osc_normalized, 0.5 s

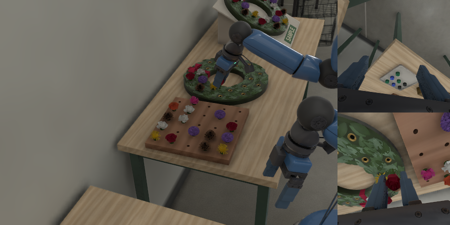R 483 -449 840, 26 -22 -94, 65 76 0, 27. L 453 136 887, 30 0 -95, 0 100 0, 94. Base. Camera 716 800 1618, -2 -81 -58, -99 8 -7

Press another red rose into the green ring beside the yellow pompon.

[-0.022, -0.038, -0.031, -0.003, 0.005, -0.007, 0.47, 0.000, 0.000, 0.000, 0.000, 0.000, 0.000, -1.00, 0.000, 0.000, 0.000]
